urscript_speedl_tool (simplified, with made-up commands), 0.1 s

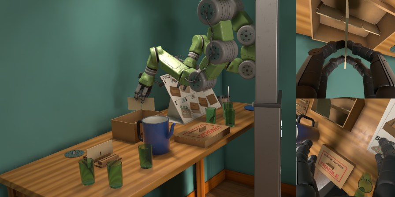R 146 406 2000, -48 83 -29, 13 39 91, 126, tips 18 -74 147, 18 74 147, -18 74 147, -18 -74 147. L -71 455 1924, -40 91 14, -35 -1 -94, 0, tips 18 7 146, 18 -7 146, -18 -7 146, -18 7 146. Base. Camera 640, -2 23 97, 100 7 0

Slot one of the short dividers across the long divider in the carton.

right: speedl(in_tool([0.000, 0.000, 0.000, 0.00, 0.00, 0.00]), a=5)
right: rq_move(0)
right: set_thumb([0.000, 0.000, 0.000])
right: set_index([0.000, 0.000, 0.000])
right: set_middle([0.000, 0.000, 0.000])
right: set_ring([0.000, 0.000, 0.000])
left: speedl(in_tool([0.004, -0.022, 0.005, 0.00, 0.00, 0.00]), a=5)
left: rq_move(255)
left: set_thumb([0.000, 0.000, 0.000])
left: set_index([0.000, 0.000, 0.000])
left: set_middle([0.000, 0.000, 0.000])
left: set_ring([0.000, 0.000, 0.000])
set_base([0.000, 0.000, 0.00])
